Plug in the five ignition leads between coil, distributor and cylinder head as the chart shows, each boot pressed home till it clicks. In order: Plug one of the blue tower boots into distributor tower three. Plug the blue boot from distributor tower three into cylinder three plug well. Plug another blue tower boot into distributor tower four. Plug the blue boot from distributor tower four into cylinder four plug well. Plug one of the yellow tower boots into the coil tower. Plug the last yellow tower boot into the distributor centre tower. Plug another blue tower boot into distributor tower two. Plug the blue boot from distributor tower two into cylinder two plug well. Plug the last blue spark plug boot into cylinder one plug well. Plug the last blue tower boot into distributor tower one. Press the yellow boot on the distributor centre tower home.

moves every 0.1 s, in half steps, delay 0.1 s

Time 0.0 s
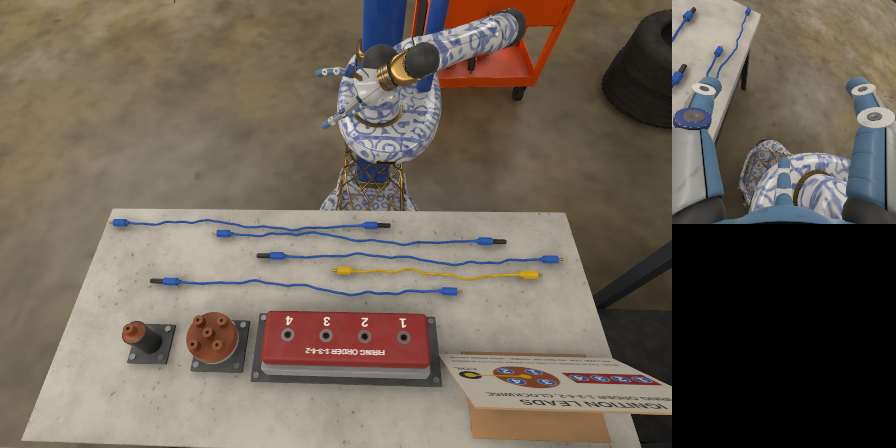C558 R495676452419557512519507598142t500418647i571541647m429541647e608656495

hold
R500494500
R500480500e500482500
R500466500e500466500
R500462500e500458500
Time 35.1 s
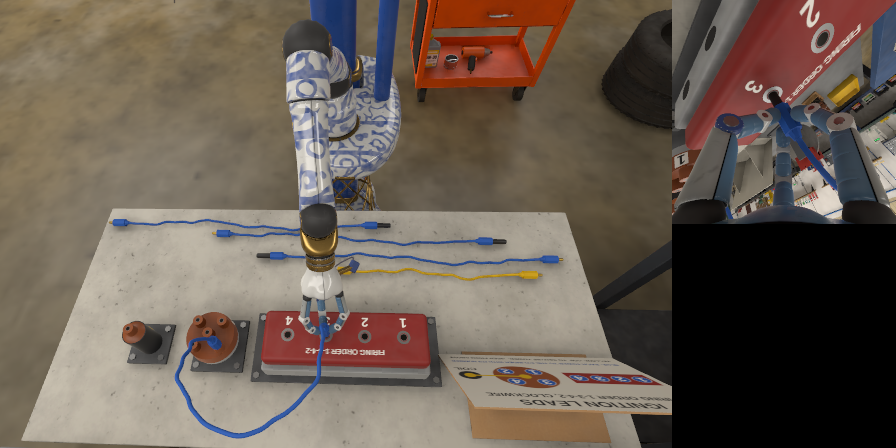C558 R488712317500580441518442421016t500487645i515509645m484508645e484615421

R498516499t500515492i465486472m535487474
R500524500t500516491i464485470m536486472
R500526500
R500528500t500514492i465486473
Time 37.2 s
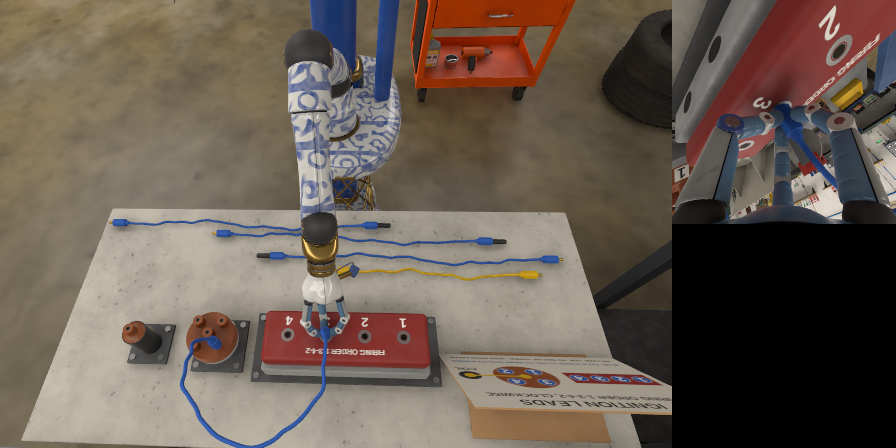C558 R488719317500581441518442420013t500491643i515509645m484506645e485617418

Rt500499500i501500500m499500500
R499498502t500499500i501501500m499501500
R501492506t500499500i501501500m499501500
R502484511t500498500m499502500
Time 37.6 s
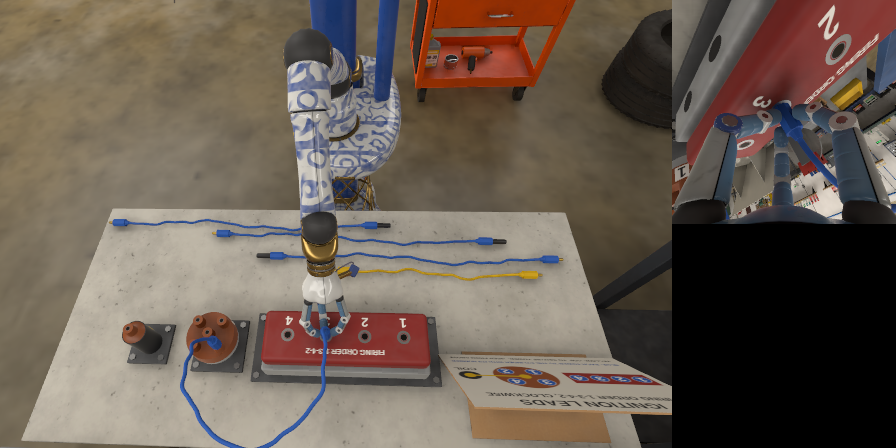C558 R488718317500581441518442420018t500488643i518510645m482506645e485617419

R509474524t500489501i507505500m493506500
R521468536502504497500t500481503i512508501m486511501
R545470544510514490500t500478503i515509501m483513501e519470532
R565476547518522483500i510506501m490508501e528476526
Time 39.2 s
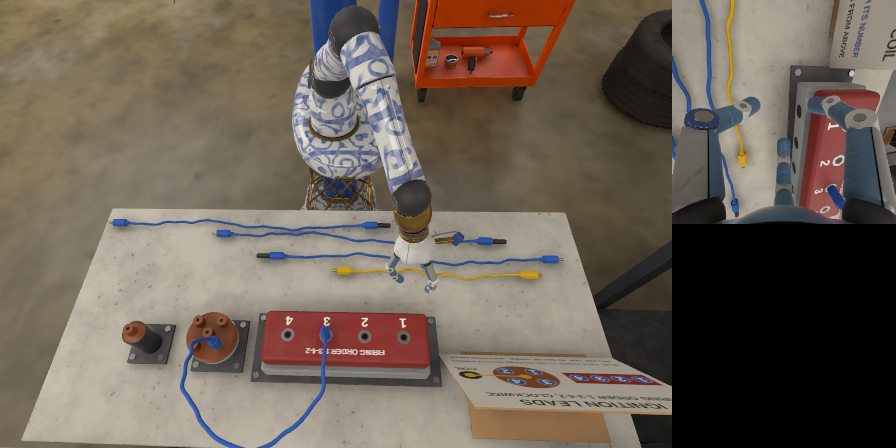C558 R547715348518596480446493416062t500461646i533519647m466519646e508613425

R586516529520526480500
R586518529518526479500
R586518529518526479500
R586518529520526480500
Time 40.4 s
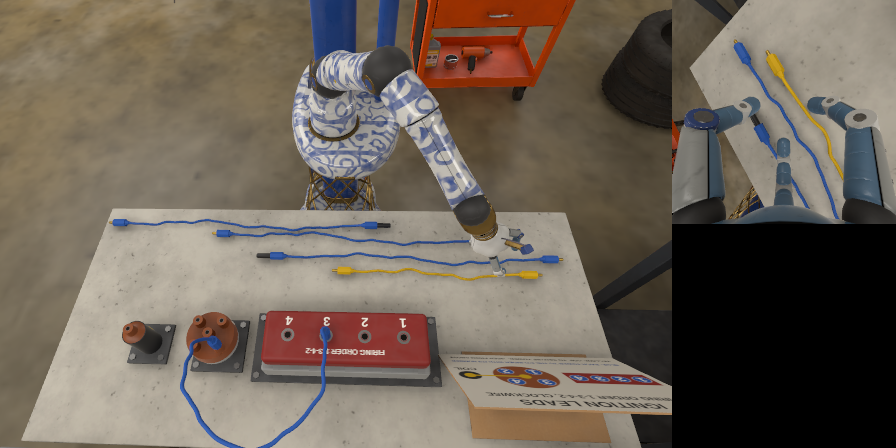C558 R603728366554584500420551468062t500461646i533519647m466519646e524628416

R585526524518526479500
R583526523520526480500
R577526521517526480500
R567526518515522484500
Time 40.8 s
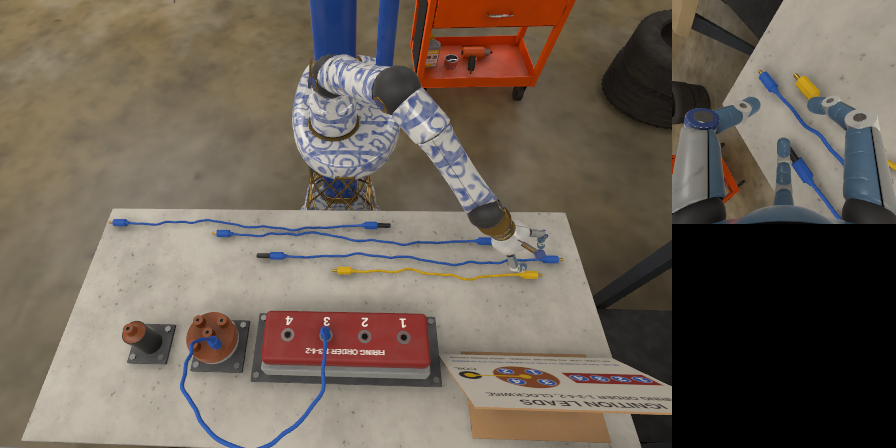C558 R621733371566575500425565492062t500461646i533519647m466519646e529637413

R553524513510516487500
R538520506504510491500
R519510502502506494500
hold
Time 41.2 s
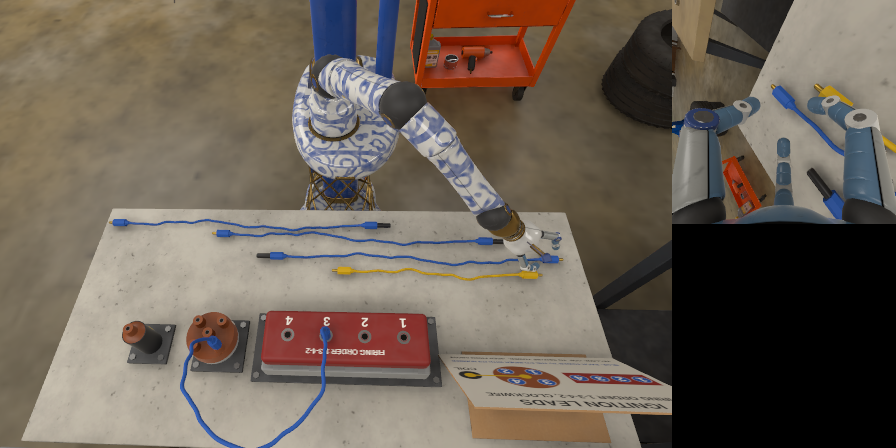C558 R630737373570571498429570502062t500461646i533519647m466519646e532644411

hold
hold
R512510501t500502500i498498500m502499500
R523520502500502500500t500505500i496497500m504498500
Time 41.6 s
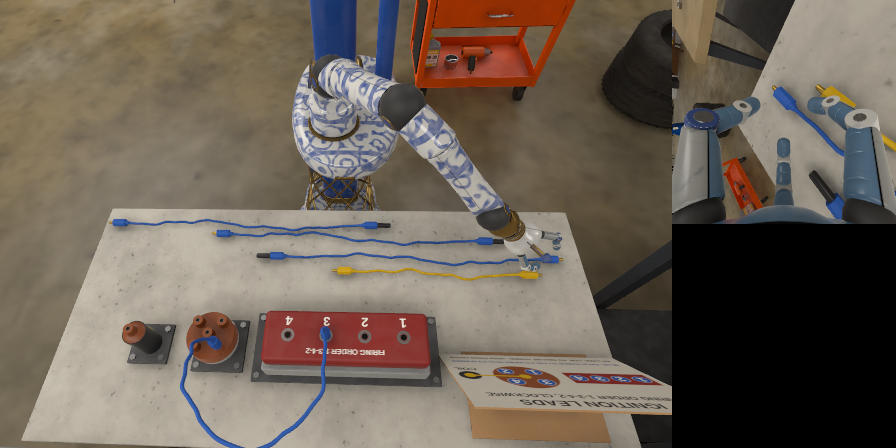C558 R631738373571571498429571502061t500461646i533519647m466519646e532645411

R532528501500504500500i496497500
R532530501t500505500i495498500m504498500
R530530500t500505500i495498500m504498500
R526526499500502500500t500505500i495498500m504498500
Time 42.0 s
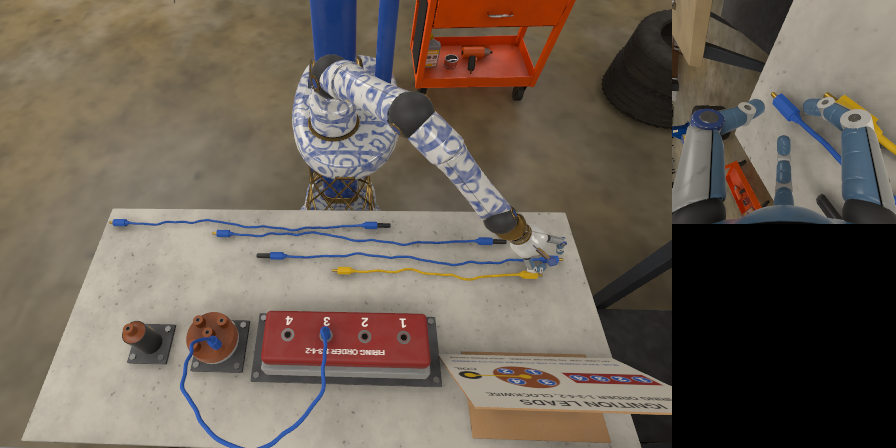C558 R638744373571571497429571503048t500468646i527515646m471517646e538652412

R518520499t500505500i496498500m504498500
R513516500t500505500i496499500m504498500
R506512499t500504500i496499500m504498500
R503510500t500504500i496499500m504498500
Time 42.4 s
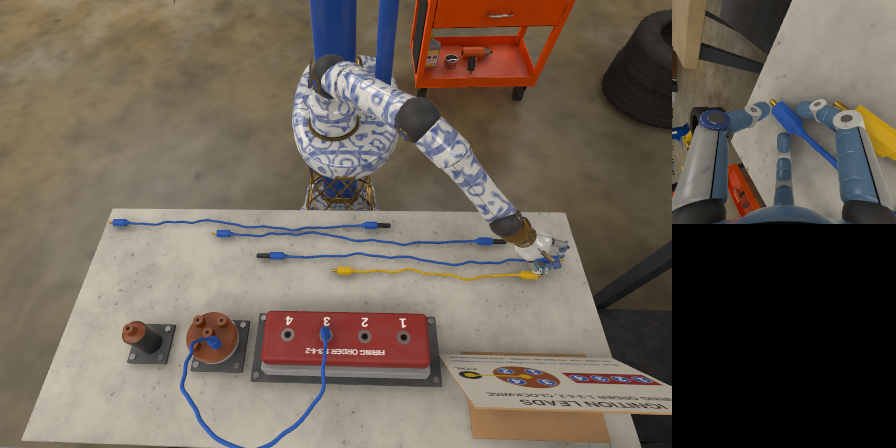C558 R641747373570571497429570503036t500474646i521510646m475514646e541655412

R500510497t500504500i496500500m504498500
R498510499t500504501i496500501m503499501
R498508499t500504500i496501501m503499501
Rt500505500i496500501m504500501
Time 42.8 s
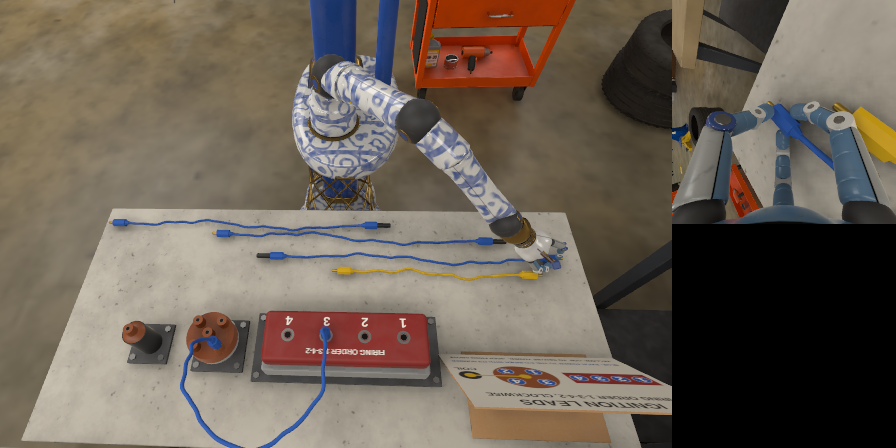C558 R641748373570571496429570503025t500479647i516507646m480509646e542656412

Rt500502499i499502500m501502500
Rt500504498i495499497m505500498
Rt500507496i491497495m509498496
R498502499t500508497i491497495m510497496
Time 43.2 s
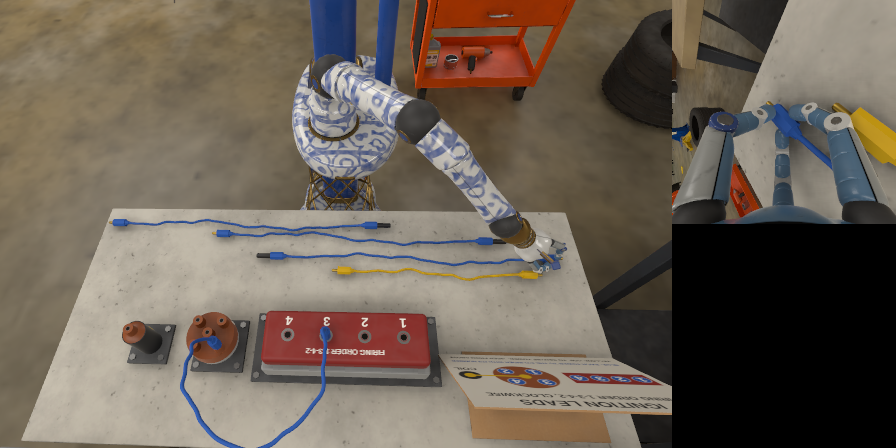C558 R641749373570571496429571503022t500481646i515506646m480509646e541656412

R498494499
R498484499t500506498
R498470499t500504498i493498497m508497497
R500460500t500500499i494499498m507497497
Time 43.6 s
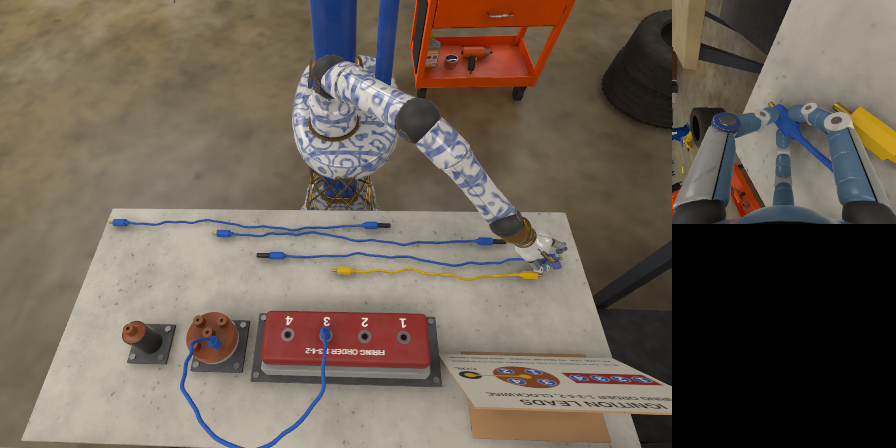C558 R641745373571571496429571504019t500484645i514506645m481510646e541654413

R500460500t499500500
R500464500
R500478500i493500497
hold
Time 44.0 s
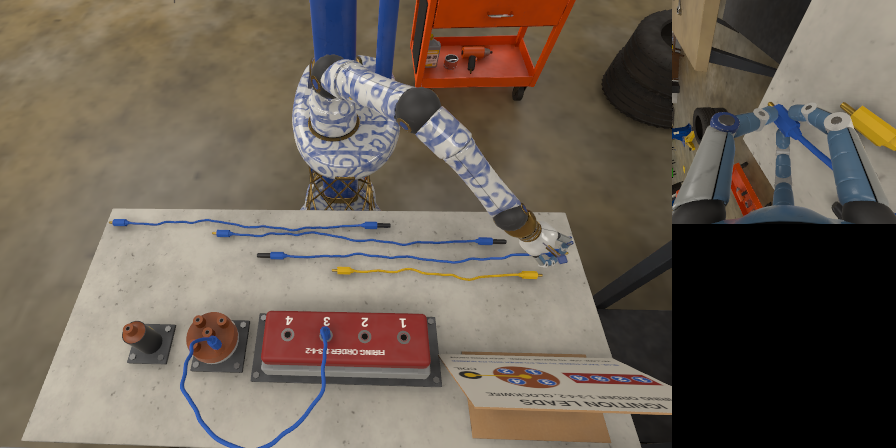C558 R641739373571571496430571504020t500483645i515506646m481510646e541649414

hold
Rm508498497
hold
hold
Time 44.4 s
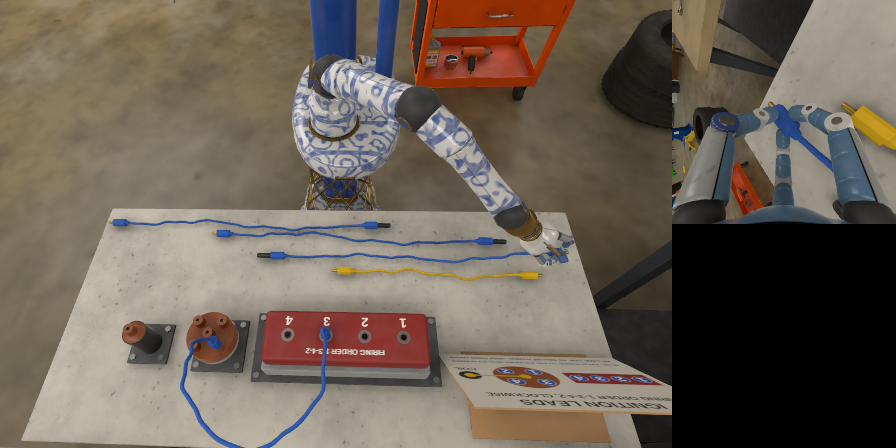C558 R641738373571571497429571504020t500484645i515506645m481510646e541649414

Rm508497497
Ri492500498
hold
Ri492500497
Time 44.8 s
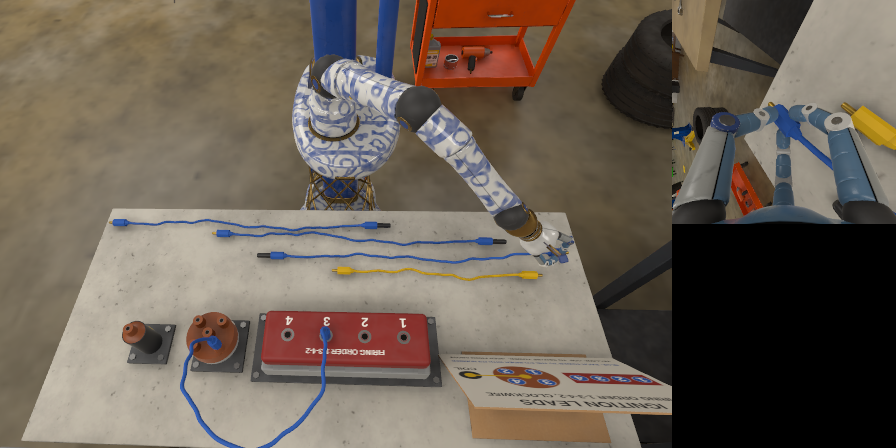C558 R641739373571571497429571504020t500484645i514507646m481510646e541649414

hold
Rt500500501
Rm509497496
R499498502i491499497m510497496
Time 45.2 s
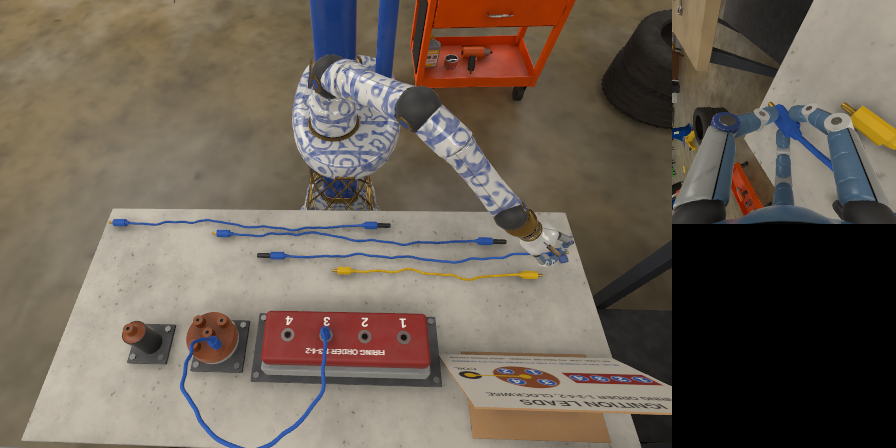C558 R641739373571571497429571504020t500484646i514507646m481510646e541649414

R486480509494498505500t500504498i487497494m514494493
R467454517488496513500t500505497i486496493m515493493
R447426530479490522500t500506497i484495492m517492492
R433408539473486530500t500507497i482494490m519492490
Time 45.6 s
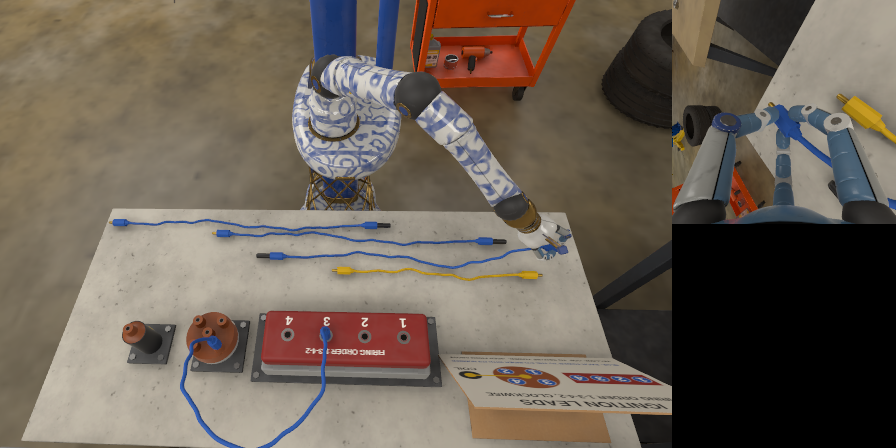C558 R635730376565576492424565495018t500485645i514506645m481509646e539636420

R423398542473486532500t500508496i480494489m521491489e488378602
R419394541475484534500
R417396537475480534500
R416396535477480533500t500506497
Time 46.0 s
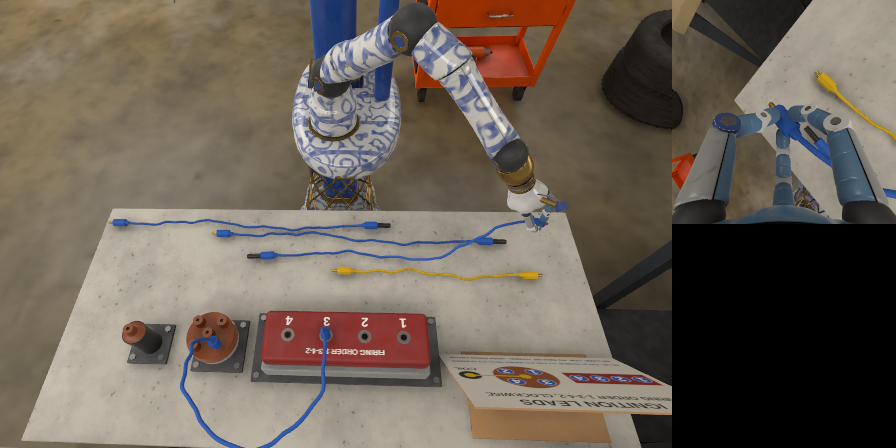C558 R618709385549586483414544474017t500486644i513506645m481509645e534612441

R413398529480478533500i480495489m521491488
R411398525482476534500
R408402518485476534500
R405402513486476532500m521492489
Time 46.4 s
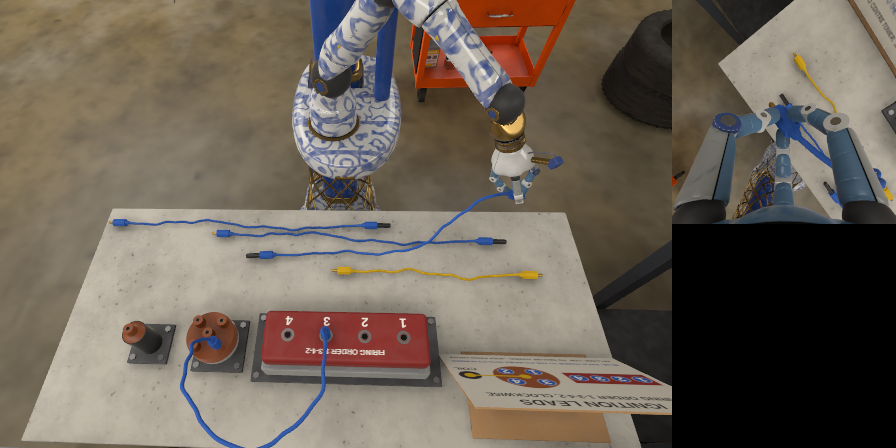C558 R599688390533592477413520455017t500486644i513506645m481509645e523600457

R402406506489474532500
R400408502490472533500t500506498i479496489
R400410497493472532500
R396412492496472532500
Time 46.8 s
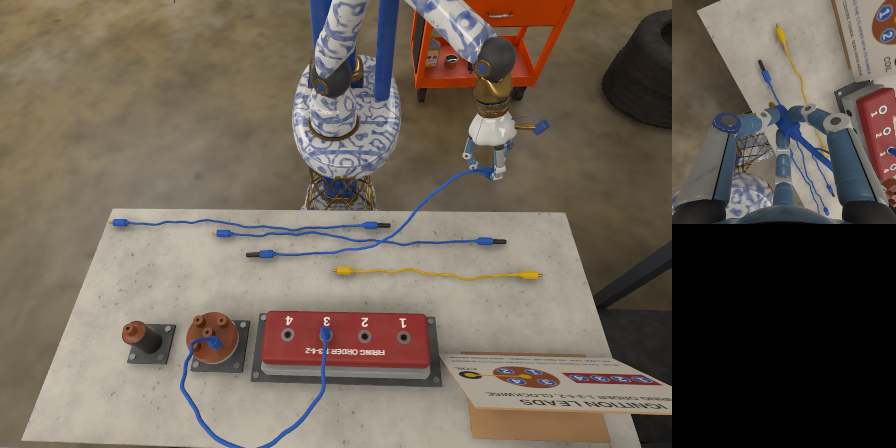C558 R577668391518595475422498438017t500486645i513506645m481509645e510594465

R394418485497470533500m521493489
R392424481499470534500t500505498
R386430474501470536500m522493489
R384438470502468537500m522493488
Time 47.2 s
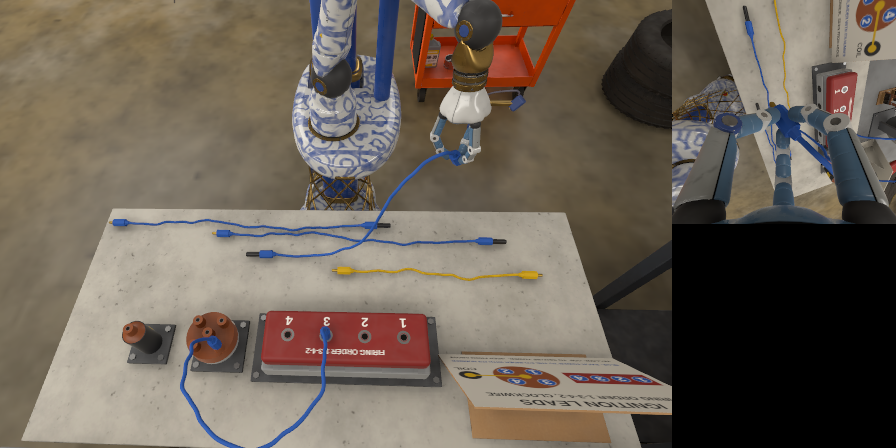C558 R554652387502597475439481423017t500486645i513506645m481509645e503593468

R383450462502468537500
R384464458504468538500
R388480453505470539500t499504498i479496489
R393496446505470539500
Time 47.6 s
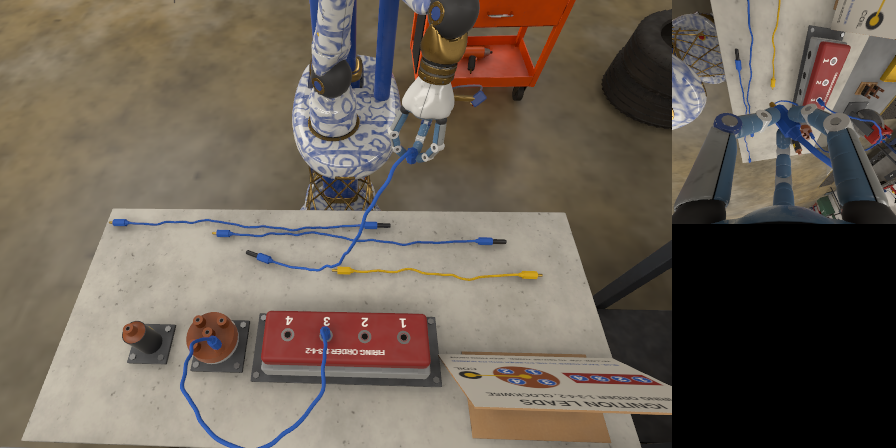C558 R532645380485596476462472412017t500486645i513506645m481510645e502593467

R398514443505470539500
R400528440504470541500i479497489
R403542436503472540500
R402554434504472538500t499503499
